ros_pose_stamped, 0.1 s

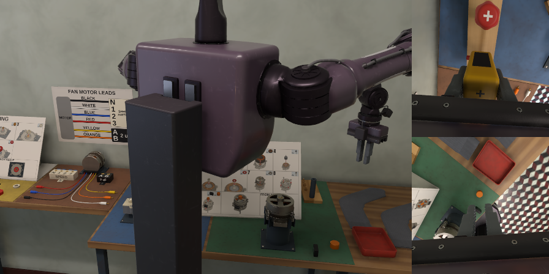R 566 -242 1118, 0 0 -100, -30 -95 0, 15. L 471 633 988, 0 0 -100, -81 -58 0, 42. Base. Camera -643 -502 1606, 75 56 -35, 60 -80 0
right_pose: {position: {x: 0.5663, y: -0.2425, z: 1.1180}, orientation: {x: 0.988, y: -0.152, z: 0.001, w: 0.001}}
right_gripper: {position: 0.0148}
left_pose: {position: {x: 0.4713, y: 0.6327, z: 0.9875}, orientation: {x: 0.889, y: -0.458, z: -0.002, w: 0.001}}
left_gripper: {position: 0.0417}
base: {forward: 0.0000, left: 0.0000, turn_left: 0.000}

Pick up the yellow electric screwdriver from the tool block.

right_pose: {position: {x: 0.5667, y: -0.2423, z: 1.1178}, orientation: {x: 0.988, y: -0.152, z: 0.000, w: 0.000}}
left_pose: {position: {x: 0.4722, y: 0.6330, z: 1.0061}, orientation: {x: 0.889, y: -0.458, z: 0.000, w: -0.002}}
left_gripper: {position: 0.0319}
base: {forward: 0.0001, left: 0.0000, turn_left: 0.000}
